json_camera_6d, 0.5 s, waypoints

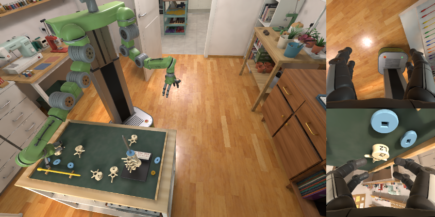R -693 255 933, -26 12 96, -89 37 -28, 57, tips 19 -36 137, 18 36 136, -18 37 137, -18 -37 136. L 64 -149 1217, 6 69 73, -63 59 -51, 126, tips 18 74 147, 18 -74 147, -18 -74 147, -18 74 147. Base. Camera 877, -6 -69 -72
{"right": {"position": [-0.693, 0.255, 0.933], "rotation": [0.389, 0.921, -0.013, -0.885, 0.370, -0.282], "gripper": 0.057, "thumb": [0.019, -0.036, 0.137], "index": [0.018, 0.036, 0.136], "middle": [-0.018, 0.037, 0.137], "ring": [-0.018, -0.037, 0.136]}, "left": {"position": [0.064, -0.149, 1.217], "rotation": [0.773, 0.429, -0.467, -0.631, 0.588, -0.506], "gripper": 0.126, "thumb": [0.018, 0.074, 0.147], "index": [0.018, -0.074, 0.147], "middle": [-0.018, -0.074, 0.147], "ring": [-0.018, 0.074, 0.147]}, "base": [0.000, 0.000, 0.000]}

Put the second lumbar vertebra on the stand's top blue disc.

{"right": {"position": [-0.701, 0.252, 0.954], "rotation": [0.319, 0.947, -0.030, -0.927, 0.305, -0.216], "gripper": 0.056, "thumb": [0.019, -0.036, 0.137], "index": [0.018, 0.037, 0.136], "middle": [-0.018, 0.036, 0.136], "ring": [-0.018, -0.037, 0.136]}, "left": {"position": [0.065, -0.149, 1.217], "rotation": [0.773, 0.429, -0.467, -0.632, 0.587, -0.507], "gripper": 0.126, "thumb": [0.018, 0.074, 0.147], "index": [0.018, -0.074, 0.147], "middle": [-0.018, -0.074, 0.147], "ring": [-0.018, 0.074, 0.147]}, "base": [0.000, 0.000, 0.000]}
